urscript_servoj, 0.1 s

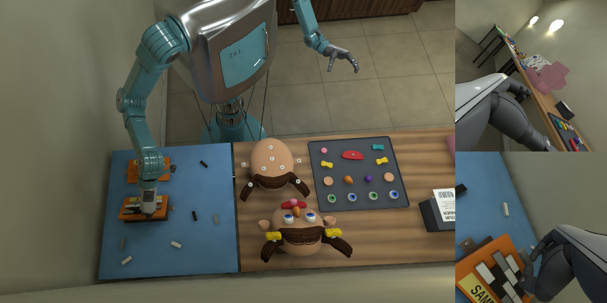R joints -23 30 31 114 3 -74 15, 264 -595 98, -24 -36 -90, 83 -56 0, 2, tips 18 34 106, 18 57 108, 6 45 63. L joints -36 41 -7 83 38 47 92, 302 410 79, 77 -63 0, -63 -77 2, 96, tips 15 12 123, 21 -106 124, 4 -106 125. Torso joints 437. Base. Camera 648 -445 1114, -33 20 -92, 63 77 -6
servoj([-0.3980, 0.5188, 0.5415, 1.9968, 0.0589, -1.2905, 0.2549]) # right
rq_move(249) # right
set_thumb([0.018, 0.034, 0.106]) # right
set_index([0.018, 0.057, 0.108]) # right
set_middle([0.006, 0.045, 0.063]) # right
servoj([-0.6260, 0.7122, -0.1153, 1.4455, 0.6694, 0.8279, 1.6138]) # left
rq_move(0) # left
set_thumb([0.015, 0.012, 0.123]) # left
set_index([0.021, -0.106, 0.124]) # left
set_middle([0.004, -0.106, 0.125]) # left
set_torso([0.437])
set_base([0.000, 0.000, 0.0000])

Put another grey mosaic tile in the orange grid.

servoj([-0.5639, 0.4147, 0.6100, 2.0984, 0.0440, -1.2153, 0.2579]) # right
rq_move(255) # right
set_thumb([0.018, 0.041, 0.103]) # right
set_index([0.020, 0.051, 0.104]) # right
set_middle([0.006, 0.045, 0.064]) # right
set_base([0.000, 0.000, -0.0001])
